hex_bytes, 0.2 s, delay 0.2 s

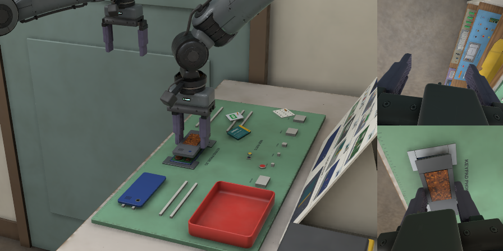R -4 618 1216, 0 100 0, 94 0 -35, 49. L -182 535 1612, 0 100 0, 93 0 -37, 94. Base. Camera 661, -1 43 90, 100 2 0

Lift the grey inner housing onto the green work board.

8258347EC800800800954800800800800800800000800800800
